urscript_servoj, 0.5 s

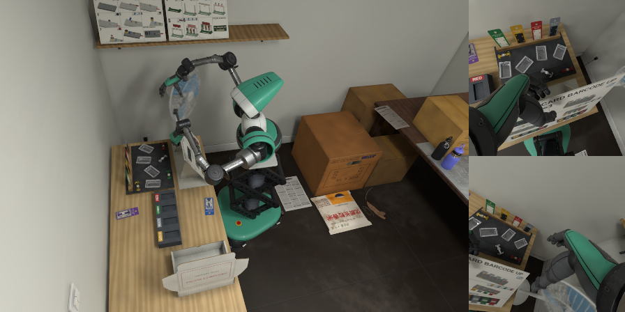R joints -20 141 57 92 109 -74 44, 531 -171 437, 0 0 -100, 100 0 0, 96, tips 15 -12 123, 21 106 124, 4 106 125, -13 107 122, -28 104 102. L joints 88 34 -62 102 83 -88 90, 484 -7 247, -36 -56 -74, -85 -12 51, 40, tips 15 -20 124, 21 -74 125, 4 -74 125, -12 -75 122, -27 -77 109. Torso joints 226. Base. Camera 404 1433 1553, -13 -69 -71, -99 11 7
servoj([-0.3442, 2.4524, 0.9987, 1.6031, 1.9076, -1.2912, 0.7696]) # right
rq_move(0) # right
set_thumb([0.015, -0.012, 0.123]) # right
set_index([0.021, 0.106, 0.124]) # right
set_middle([0.004, 0.106, 0.125]) # right
set_ring([-0.013, 0.107, 0.122]) # right
set_little([-0.028, 0.104, 0.102]) # right
servoj([1.5339, 0.5973, -1.0795, 1.7886, 1.4508, -1.5281, 1.5695]) # left
rq_move(150) # left
set_thumb([0.015, -0.020, 0.124]) # left
set_index([0.021, -0.074, 0.125]) # left
set_middle([0.004, -0.074, 0.125]) # left
set_ring([-0.012, -0.075, 0.122]) # left
set_little([-0.027, -0.077, 0.109]) # left
set_torso([0.226])
set_base([0.000, 0.000, 0.0000])

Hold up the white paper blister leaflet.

servoj([1.5243, 0.6035, -1.0821, 1.8031, 1.4464, -1.5231, 1.5756]) # left
rq_move(180) # left
set_thumb([0.015, -0.026, 0.124]) # left
set_index([0.021, -0.069, 0.125]) # left
set_middle([0.004, -0.069, 0.125]) # left
set_ring([-0.012, -0.070, 0.122]) # left
set_little([-0.027, -0.072, 0.109]) # left
set_base([0.000, 0.000, 0.0001])
